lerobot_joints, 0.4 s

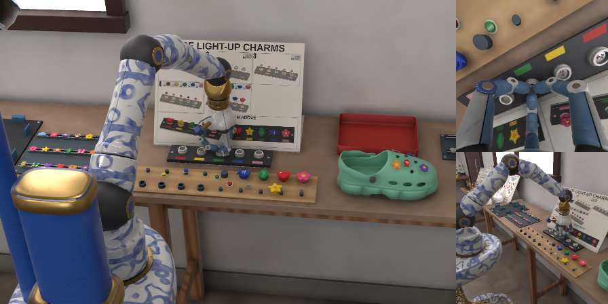R joints 5 44 -18 86 16 53 -60, 565 -148 16, -1 1 -100, 85 53 0, 10, tips 0 -13 132, 12 6 132, -11 6 132. Torso joints 450. Base. Camera -1129 -495 1236, 80 15 -58, 16 -99 -4
{"j1.pos": 4.9, "j2.pos": 44.3, "j3.pos": -17.7, "j4.pos": 86.4, "j5.pos": 16.3, "j6.pos": 52.5, "j7.pos": -60.1, "grip.pos": 7, "thumb_x.pos": 0.0, "thumb_y.pos": -13.0, "thumb_z.pos": 132.3, "index_x.pos": 11.9, "index_y.pos": 6.3, "index_z.pos": 132.3, "middle_x.pos": -10.9, "middle_y.pos": 6.0, "middle_z.pos": 132.3, "t1.pos": 449.9, "forward.pos": 0.0, "left.pos": 0.0, "turn_left.pos": 0.0}

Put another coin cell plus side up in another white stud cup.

{"j1.pos": 4.9, "j2.pos": 43.7, "j3.pos": -17.8, "j4.pos": 86.2, "j5.pos": 16.1, "j6.pos": 53.3, "j7.pos": -60.0, "grip.pos": 13, "thumb_x.pos": 0.0, "thumb_y.pos": -18.4, "thumb_z.pos": 132.3, "index_x.pos": 16.4, "index_y.pos": 8.8, "index_z.pos": 132.4, "middle_x.pos": -15.8, "middle_y.pos": 8.5, "middle_z.pos": 132.4, "t1.pos": 449.9, "forward.pos": 0.0, "left.pos": 0.0, "turn_left.pos": 0.0}
